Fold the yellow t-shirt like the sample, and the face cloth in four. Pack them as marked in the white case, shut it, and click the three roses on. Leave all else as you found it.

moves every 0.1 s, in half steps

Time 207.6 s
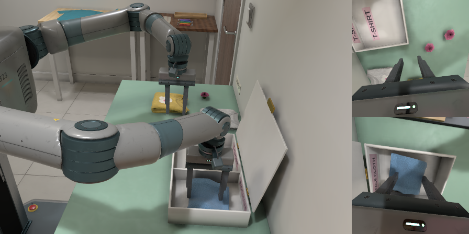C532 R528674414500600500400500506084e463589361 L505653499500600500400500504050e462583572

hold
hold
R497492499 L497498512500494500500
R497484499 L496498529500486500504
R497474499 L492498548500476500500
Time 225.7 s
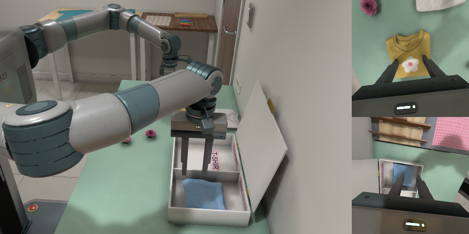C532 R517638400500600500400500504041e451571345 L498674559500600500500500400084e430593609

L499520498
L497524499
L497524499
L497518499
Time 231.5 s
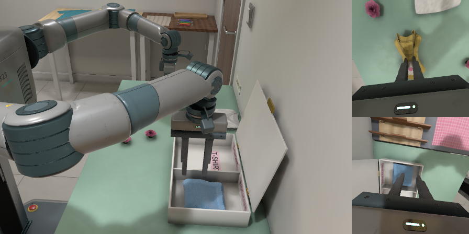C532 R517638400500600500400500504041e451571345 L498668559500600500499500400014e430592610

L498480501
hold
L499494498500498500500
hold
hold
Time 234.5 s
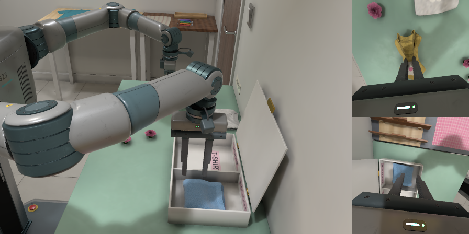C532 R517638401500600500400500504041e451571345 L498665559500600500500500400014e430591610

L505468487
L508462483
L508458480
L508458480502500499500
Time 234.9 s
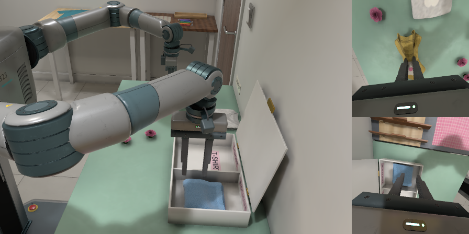C532 R517638400500600500400500504041e451571345 L499660556500600500500500400014e431589608

L507460481e519480484
L504466485e517480485
L503472488
L503480492
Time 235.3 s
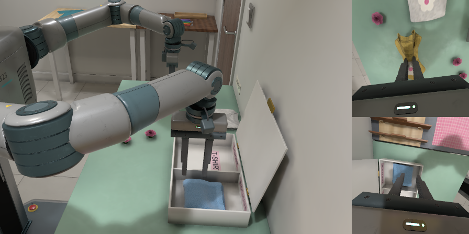C532 R517638400500600500400500504041e451571345 L500655554500600500500500400014e433586607

L500488496
hold
hold
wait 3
L500494491
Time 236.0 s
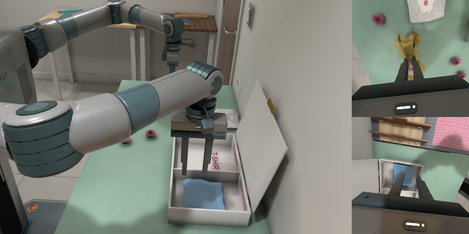C532 R517638400500600500400500504041e451571345 L501654554500600500500500400014e433586606

L505488482500502500500
L508482470
L512476461
L515472453500502500500
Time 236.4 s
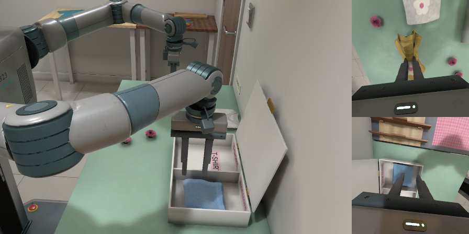C532 R517638400500600500400500504041e451571345 L502652550500600500499500400014e436585604

L519470447
L519468442500502500500
L520470440500502500500
L520472440
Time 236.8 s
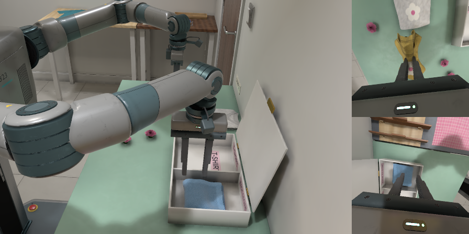C532 R517638400500600500400500504041e451571345 L505648541500600500498500400014e442583599

L519476438500502500500
L521480437499502498500e542484453
L521484437499502498500e543484451
L523488436499502498500
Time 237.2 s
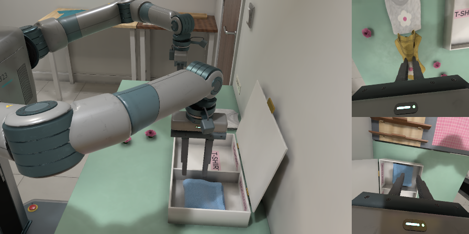C532 R517638400500600500400500504041e451571345 L509645531500600500497500400014e448580592

L523490436
L522494434
L520496435
R497498499 L520498435
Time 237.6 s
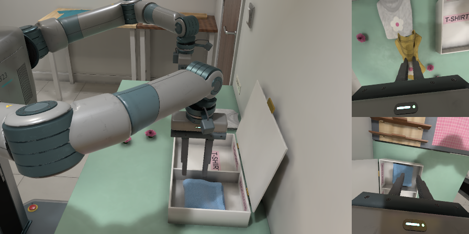C532 R517638400500600500400500504041e451571345 L512644521500600500496500400014e454579585

L522498434
L523498436
L523498436e538496440
L523496436e535492439
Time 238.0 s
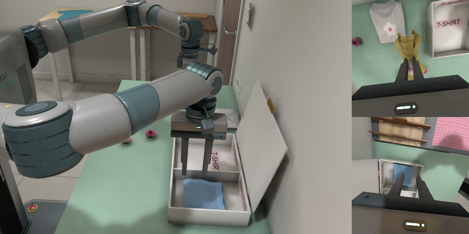C532 R517638400500600500400500504041e451570345 L516644511500600500496500400014e459579577

L520496435
L523496436
L521498437
L523498436
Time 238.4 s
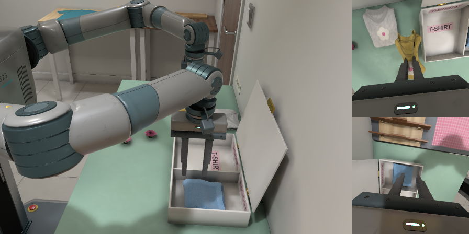C532 R517638400500600500400500504041e451571345 L520644501500600500496500400014e464578568

L522498434
L522498434
L523498436
L521498437
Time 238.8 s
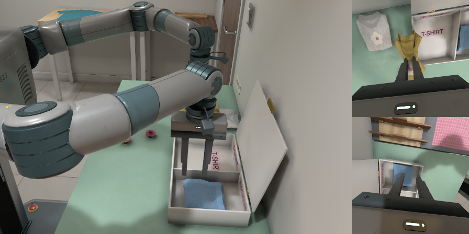C532 R517638400500600500400500504041e451571345 L523644491500600500496500400014e468578558

L521498437
L521498437e523500427
L521498437
L521498437
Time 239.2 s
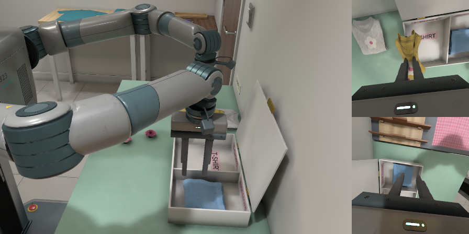C532 R517638400500600500400500504041e451571345 L527644481500600500496500400014e471578548

L523498436
L523498436
L521500437
L519510442
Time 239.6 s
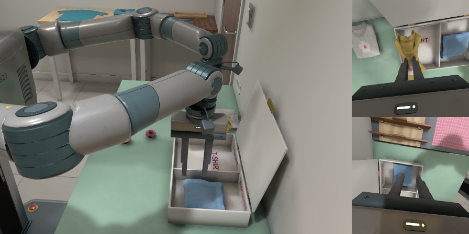C532 R517638400500600500400500504041e451571345 L530644471500600500496500400014e474579536

L516522450
L513538463
L510550471
L508560479e507534468
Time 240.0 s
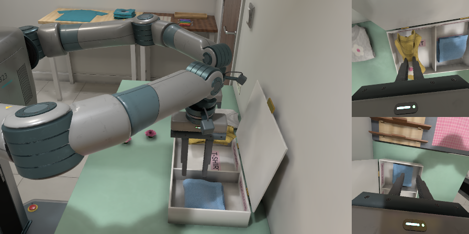C532 R517638400500600500400500504041e451571345 L533650465500600500496500400014e475582528

L506564484
L502564490
L498564492
L485554487
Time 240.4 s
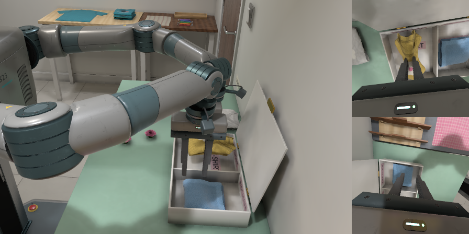C532 R517638400500600500400500504041e451571345 L533661462500600500496500400014e476587526

L471546481
L460534477
L458528478
L484524485
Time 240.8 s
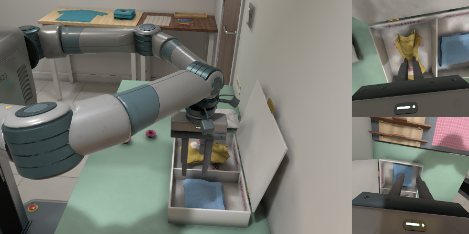C532 R517638400500600500400500504041e451571345 L528667459501600500496500400014e476591526

L514524496
L526526503
L518528505
L499526507500502500500e501512493
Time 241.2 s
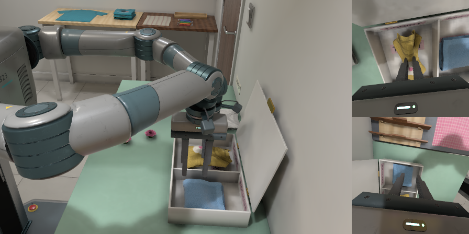C532 R517638400500600500400500504041e451571345 L531671459500600500496500400014e476594524

L486520507e500510504
L483510506e499504507
hold
hold
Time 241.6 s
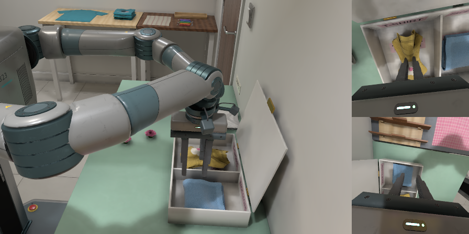C532 R517638400500600500400500504041e451570345 L529673459500600500495500400014e476594525

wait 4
L497500504
hold
L498500505
hold
L499498503
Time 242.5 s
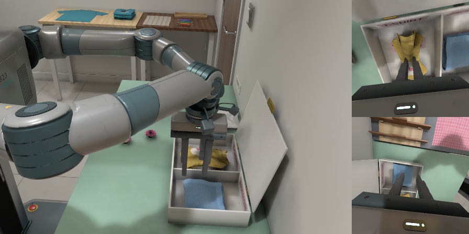C532 R517638400500600500400500504041e451571345 L529673460500600500495500400014e476594526

hold
hold
hold
L498504501
L498508501
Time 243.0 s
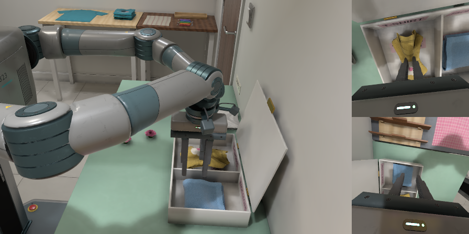C532 R517638400500600500400500504041e451570345 L530674460500600500495500400014e476595526

hold
L496502502500500500510
L497500504500500500503
L497500504500500500508
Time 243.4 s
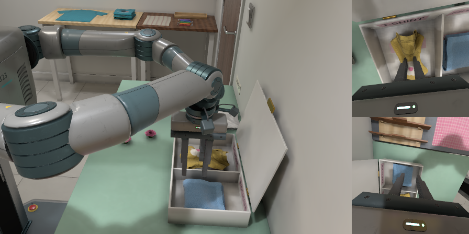C532 R517638400500600500400500504041e451570345 L529674460500600500495500400019e476595525

hold
L498500501500500500509
L498502501
L498500501500500500497
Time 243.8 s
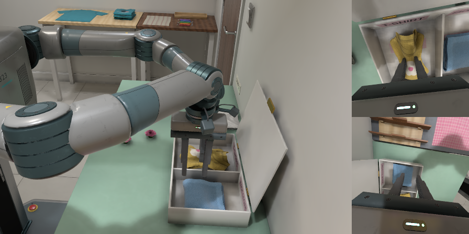C532 R517638400500600500400500504041e451571345 L529675460500600500495500400028e476595525

L498500501
L498500501
hold
L496502502499500498507
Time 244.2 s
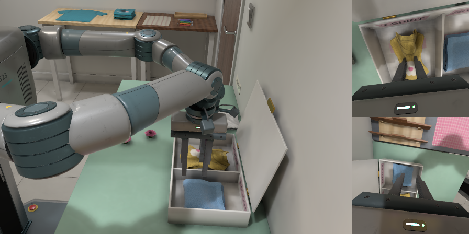C532 R517638400500600500400500504041e451571345 L530675460500600500495500400029e476595525

hold
L497500504500500500505
L499500503
L498500501500500500505
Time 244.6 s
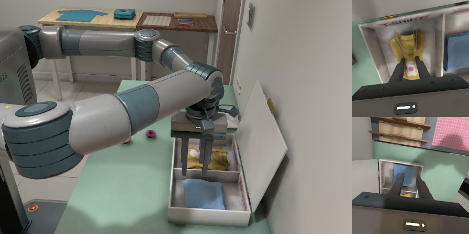C532 R517638400500600500400500504041e451571345 L529675460500600500495500400042e476596526

hold
L498500501500500500506
hold
L499502503
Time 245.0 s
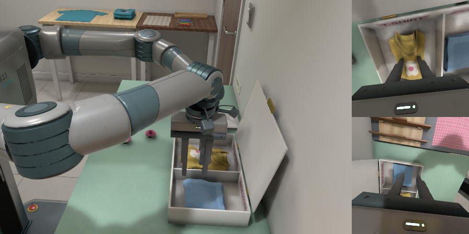C532 R517638400500600500400500504041e451570345 L530675460500600500495500400048e476596525

hold
hold
hold
L496500502
hold
L496502502
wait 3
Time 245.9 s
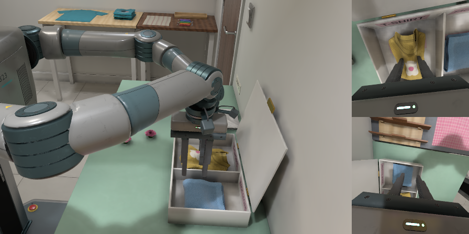C532 R517638400500600500400500504041e451571345 L529676460500600500495500400048e476596525

hold
L498502501
hold
hold
hold
hold
hold
hold
hold
hold
L498502501
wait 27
L497502504499500498505
hold
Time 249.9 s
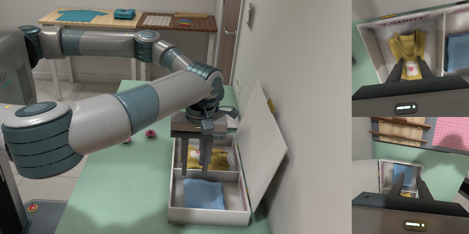C532 R517638400500600500400500504041e451571345 L529676460500600500495500400052e476596525

hold
L498496501
L498492501500500500505
L498494501
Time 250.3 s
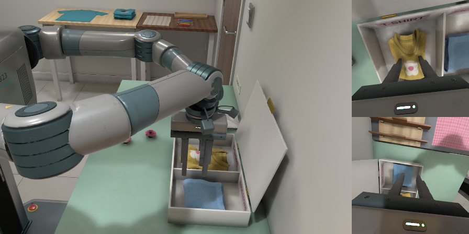C532 R517638400500600500400500504041e451571345 L529676460500600500495500400058e476596526

L498498501500500500505
L498502501
L498502501500500500505
L498502501
